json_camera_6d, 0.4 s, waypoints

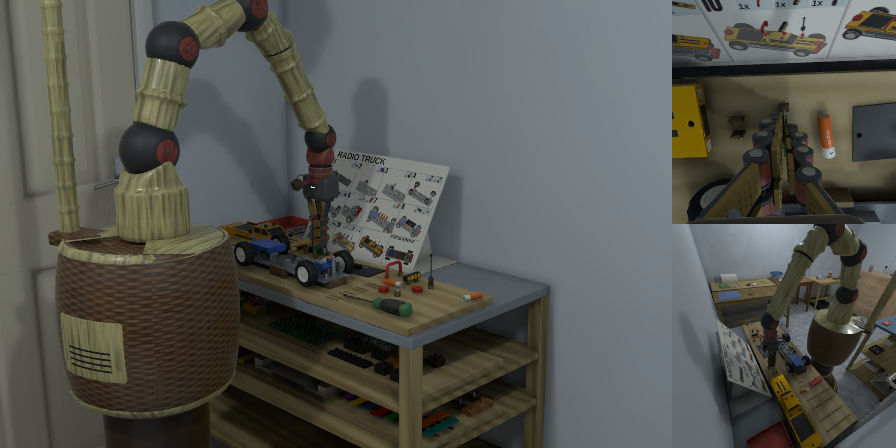R -40 46 2413, 0 97 25, 69 18 -70, 1. Camera 697, -1 -97 -25
{"arm": {"position": [-0.040, 0.046, 2.413], "rotation": [0.721, -0.171, 0.671, 0.693, 0.177, -0.699], "gripper": 0.001}}

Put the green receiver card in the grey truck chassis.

{"arm": {"position": [-0.042, 0.022, 2.352], "rotation": [0.721, -0.174, 0.671, 0.693, 0.165, -0.702], "gripper": 0.000}}
